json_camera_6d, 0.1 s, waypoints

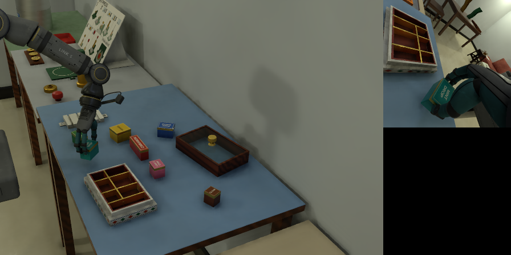R -311 55 1278, -3 86 50, -32 47 -82, 47, tips 12 9 104, 21 69 105, 6 69 105. Base. Camera 771, 3 -87 -50
{"arm": {"position": [-0.311, 0.055, 1.278], "rotation": [0.946, 0.186, -0.265, -0.322, 0.470, -0.822], "gripper": 0.047, "thumb": [0.012, 0.009, 0.104], "index": [0.021, 0.069, 0.105], "middle": [0.006, 0.069, 0.105]}, "base": [0.000, 0.000, 0.000]}

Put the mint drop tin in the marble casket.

{"arm": {"position": [-0.299, 0.050, 1.236], "rotation": [0.990, 0.094, -0.104, -0.137, 0.495, -0.858], "gripper": 0.032, "thumb": [0.014, 0.024, 0.103], "index": [0.020, 0.062, 0.105], "middle": [0.005, 0.062, 0.103]}, "base": [0.000, 0.001, 0.000]}
